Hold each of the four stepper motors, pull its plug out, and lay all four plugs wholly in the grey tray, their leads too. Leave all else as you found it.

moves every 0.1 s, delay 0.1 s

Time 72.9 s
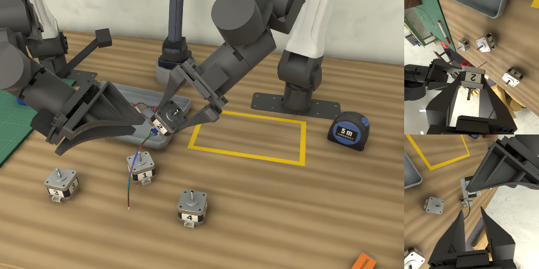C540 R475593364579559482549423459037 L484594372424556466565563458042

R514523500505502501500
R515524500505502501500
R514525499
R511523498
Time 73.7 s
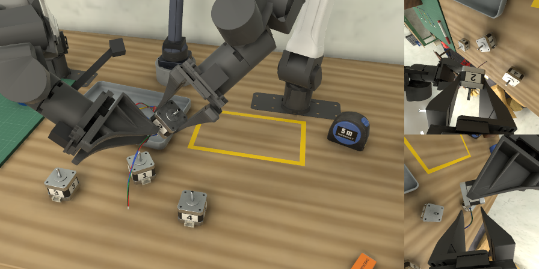C540 R480598364579560484548425455037 L484594372424556466565563458042

hold
R503507497
hold
R503507497500501501462
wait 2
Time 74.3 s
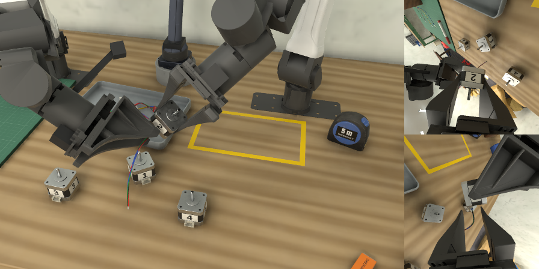C540 R480599364578560484548425455037 L484594372424556466565563458042

hold
hold
hold
hold
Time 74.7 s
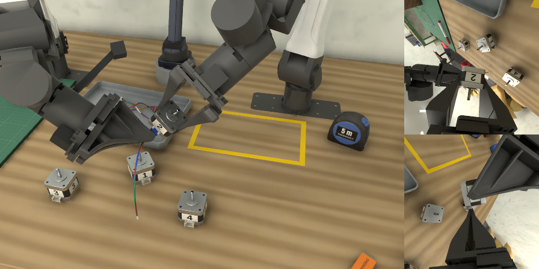C540 R481598364579560484548425455001 L484594372424556466565563458042

hold
hold
hold
hold
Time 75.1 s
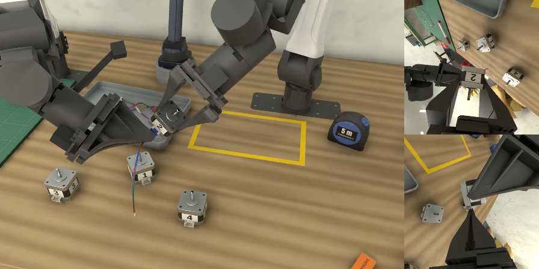C540 R481598364579560484548425455001 L484594372424556466565563458042

R496500486496504502500 L492482503498504505500
R491493475492507503500 L495485513502505504500
R484491466489510505500 L498487521506507503500
R479490458486512507500 L500488529509509502500
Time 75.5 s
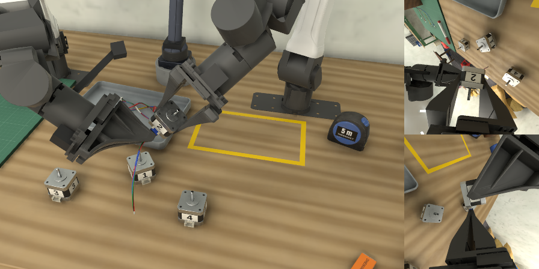C540 R480598364579560484548425455001 L484594372424556466565563458042

R473488451484515508500 L502489536513510501500
R468487444482517510500 L504490543516511500500
R463487438480519511500 L506492549518512499500
R459488435479521512500 L507494553520513499500
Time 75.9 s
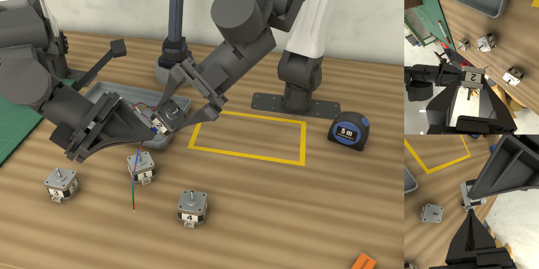C540 R480598363578560483548425455001 L484593372424556467565563459042

R459489435 L506496553
L502493537513510501500
hold
R498491488
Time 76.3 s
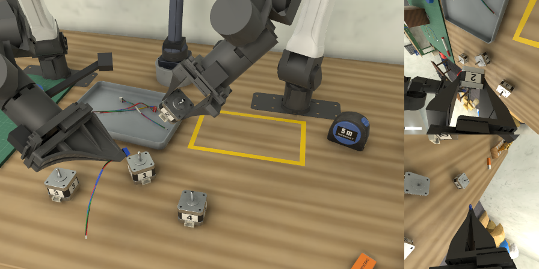C540 R470597349568563463547423457001 L487595383425564482565567464042

hold
hold
hold
hold
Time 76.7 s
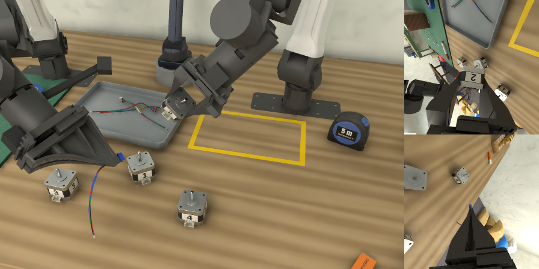C540 R469597348566564461548424456001 L488596385426566485566567466042

hold
hold
hold
hold
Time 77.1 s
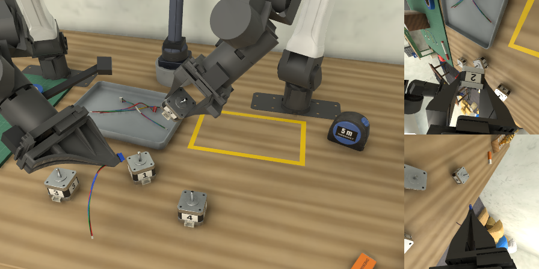C540 R469597348566564461548424456001 L488596385426566485566567466042

hold
R500488511494491504500 L505492493496494499500
R498487530493481509500 L518502482494485493500
R494484550490470515500 L534508470491475485500
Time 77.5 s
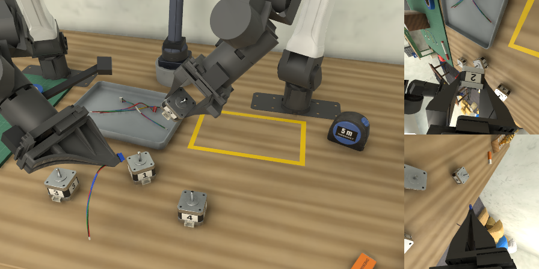C540 R469597348566564461548424457001 L488596385426566485566567466042

R490479569487461520500 L548513459487465479500
R487472580483454524500 L560516453485458474500
R483470585481450527500 L567519450484454471500
R480477588481448529500 L569520450483453469500
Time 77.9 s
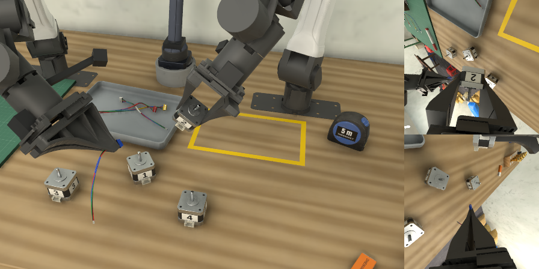C540 R467597359565571472566429475001 L495598378439572467580555475042

R476488590482448530500 L569521450483452468500
R474498589483448531500 L567518449481453470500
R473505586483449531500 L563515449480454472500
R473512585483450532500 L559519451480457475500
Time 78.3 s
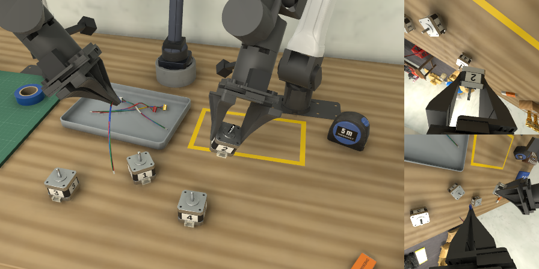C540 R465591380558580484581445518001 L511604367476578443595531502042

R472517582482451532500 L552523455481461478500
R473520576482453530500 L542528461482468483500
R475522569480455528500 L533532468484475487500
R482529556479460522500 L523532476487482491500
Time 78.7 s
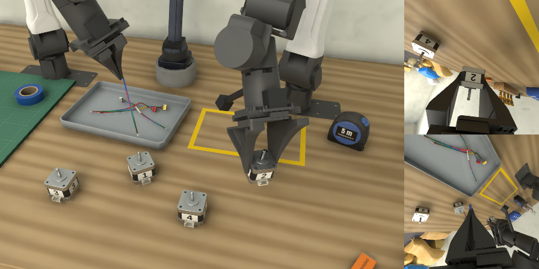C540 R462593402542590493575469559001 L525612359514574434595509530042

R488538543479466517500 L516528482490487494500
R491549529482473512500 L510519486492491497500
R493557517485480507500 L506511488493494499500
R493557508489486504500 L504504490
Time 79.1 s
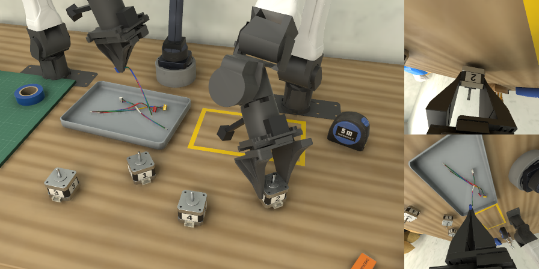C540 R458602420528596493553490584001 L531623356528570434591501541042

R493551504491491502500 L505502493495496500500
R493539501494495500500
R495526499495498499500
R498515497
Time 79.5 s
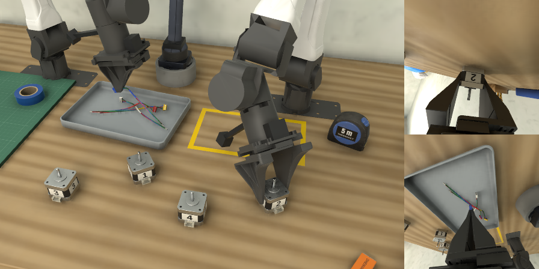C540 R453618425522597492544497590001 L530624355529568432591503542042

R499508497496499498500
hold
hold
hold
